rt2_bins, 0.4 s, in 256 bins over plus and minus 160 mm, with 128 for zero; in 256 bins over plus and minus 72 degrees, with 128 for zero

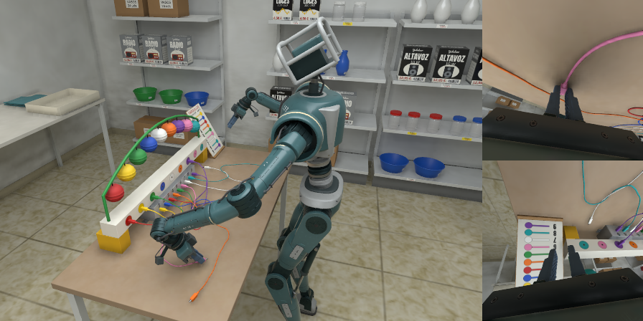R 500 -343 203, 52 21 -82, -38 93 0, 22. L 324 481 20, -43 -38 -82, 66 -75 0, 11. Base. Camera -105 1307 890, 28 -84 -46, -95 -31 -1

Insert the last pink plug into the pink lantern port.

0 128 128 128 128 128 128 204 135 110 163 128 128 139 255 128 128 128
